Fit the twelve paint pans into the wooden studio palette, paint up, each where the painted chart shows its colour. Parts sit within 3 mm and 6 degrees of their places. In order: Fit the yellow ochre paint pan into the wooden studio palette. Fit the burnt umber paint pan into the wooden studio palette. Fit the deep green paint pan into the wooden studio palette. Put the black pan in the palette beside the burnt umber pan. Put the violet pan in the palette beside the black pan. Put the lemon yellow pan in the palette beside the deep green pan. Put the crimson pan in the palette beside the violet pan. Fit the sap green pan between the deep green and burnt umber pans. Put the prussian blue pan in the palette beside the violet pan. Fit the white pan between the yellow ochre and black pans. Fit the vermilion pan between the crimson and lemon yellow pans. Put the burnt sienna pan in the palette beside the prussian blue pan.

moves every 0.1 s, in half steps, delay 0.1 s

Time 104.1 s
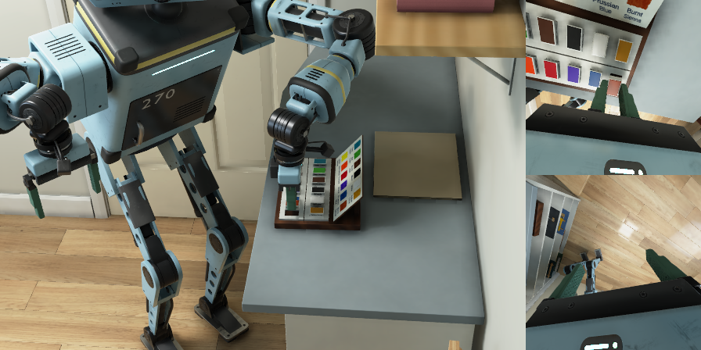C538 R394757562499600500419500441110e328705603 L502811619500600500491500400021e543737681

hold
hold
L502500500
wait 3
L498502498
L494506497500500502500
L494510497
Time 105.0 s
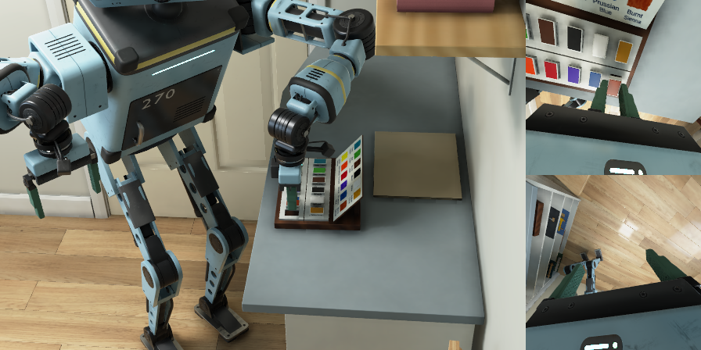C538 R394757563499600500419500441110e328705603 L502811619500600500492500400021e544737681

L498512498
L500518500e497502495
L500520500500500500510
L500512500500500500508
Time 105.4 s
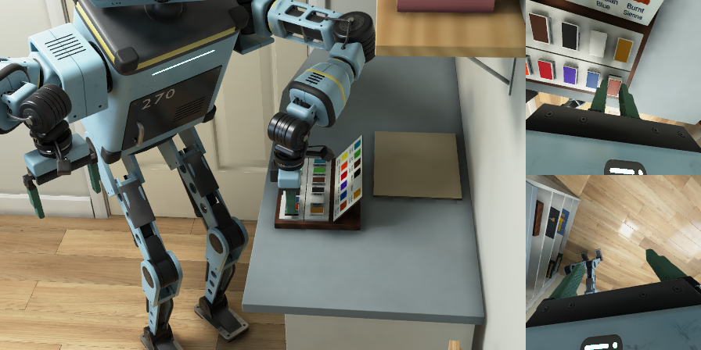C538 R394757562499600500419500441110e328705603 L501814618499600500491500400021e543738680

hold
hold
L500500500
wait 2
L500484500
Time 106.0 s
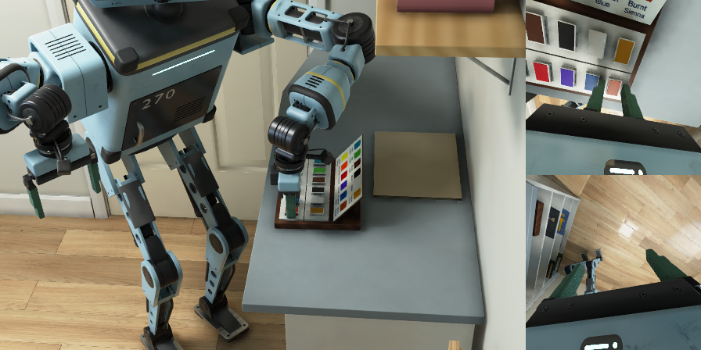C538 R394757562499600500419500441110e328705603 L501815618499600500491500400029e543739680

L500468500500500500531
L502456500
L506450503
L515436506
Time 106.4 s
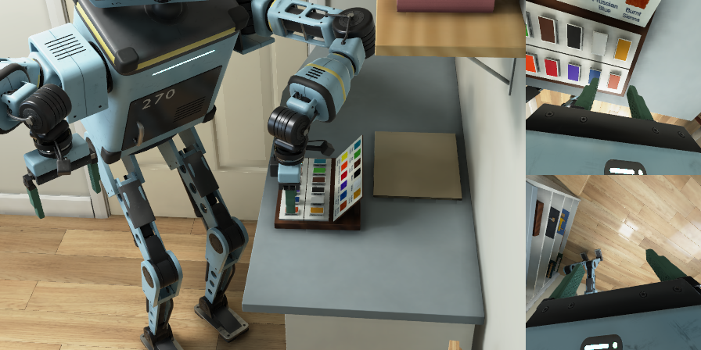C538 R394757562499600500419500441110e328705603 L501808618500600500491500400059e543736681

L527426510e512456526
L534424513
L538434516
L534454515
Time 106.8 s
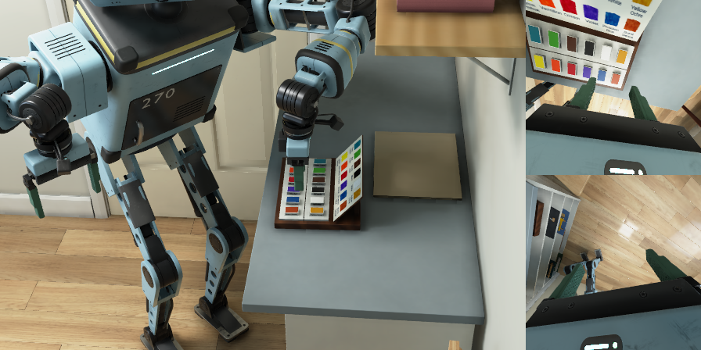C538 R394757563499600500419500441110e328705603 L508792621500600500491500400060e546727686

L527468510
L514484504500500498500
L504496501
L500500500
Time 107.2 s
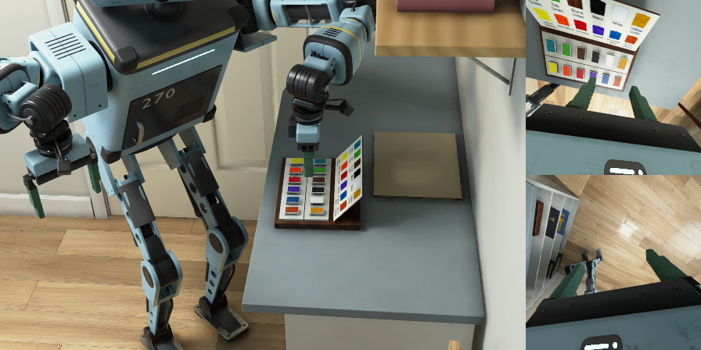C538 R394757563499600500419500441110e328705603 L512786623500600500491500400060e548724691

hold
hold
hold
hold
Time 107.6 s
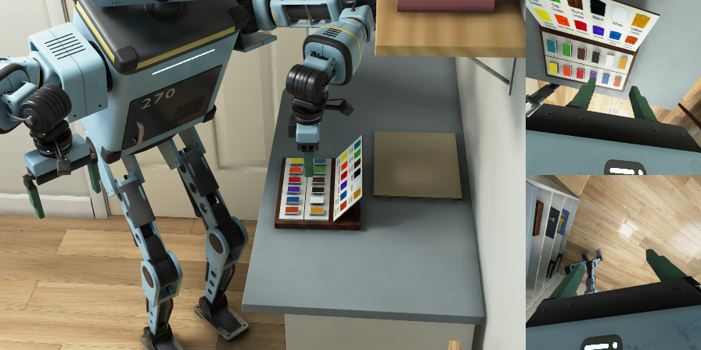C538 R394757563499600500419500441110e328705603 L512786623500600500491500400060e548724691

hold
hold
hold
hold
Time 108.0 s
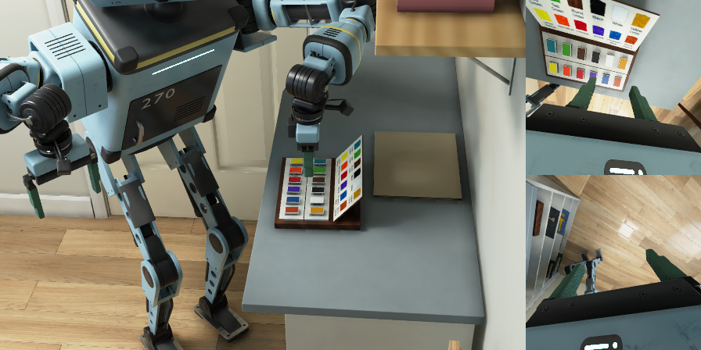C538 R394757562499600500419500441110e328705603 L512786623500600500491500400060e548724691

done
